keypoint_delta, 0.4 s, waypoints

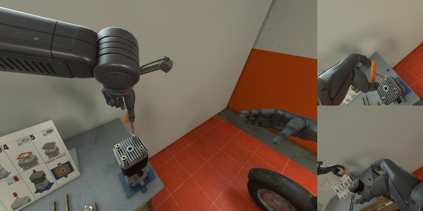R 303 268 252, -97 18 -14, -14 6 99, 96, tips 15 -12 123, 21 106 124, 4 106 125, -13 107 122, -28 104 102. L -101 254 300, -1 100 0, 45 1 -89, 57, tips 17 -11 125, 23 -83 126, 6 -82 125, -10 -40 66, -21 -39 59. Base. Camera 639, 0 61 80, 100 0 0

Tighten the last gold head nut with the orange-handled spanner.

R502501500500500501500500501t500500500m500500500r500500500 L502500500498499504502499496t496499499i500501499m500500501r499500500l501500500 B500500500
